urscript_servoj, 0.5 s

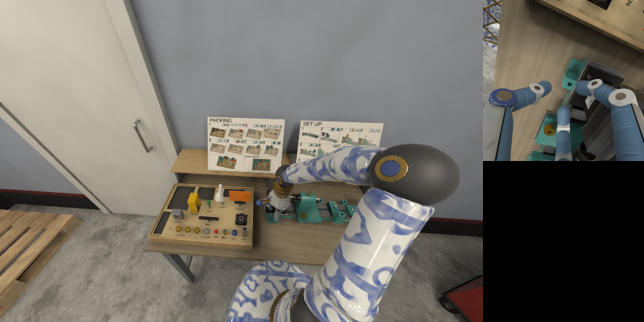R joints 40 28 52 127 -37 39 47, 426 27 151, 4 0 -100, 99 -15 4, 36, tips 0 -26 147, 23 13 147, -22 13 147. Torso joints 581. Base. Head 4 42. Camera 24 157 812, 74 5 -67, 7 -100 0
servoj([0.7020, 0.4878, 0.9095, 2.2147, -0.6519, 0.6739, 0.8190])
rq_move(191)
set_thumb([0.000, -0.026, 0.147])
set_index([0.023, 0.013, 0.147])
set_middle([-0.022, 0.013, 0.147])
set_torso([0.581])
set_base([0.000, 0.000, 0.0000])
set_head([0.0683, 0.7332])

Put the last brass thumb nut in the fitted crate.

servoj([0.9985, 0.5341, 0.9095, 2.1226, -0.6534, 0.7225, 0.5289])
set_index([0.022, 0.012, 0.146])
set_middle([-0.023, 0.014, 0.147])
set_torso([0.580])
set_base([0.000, 0.000, 0.0001])
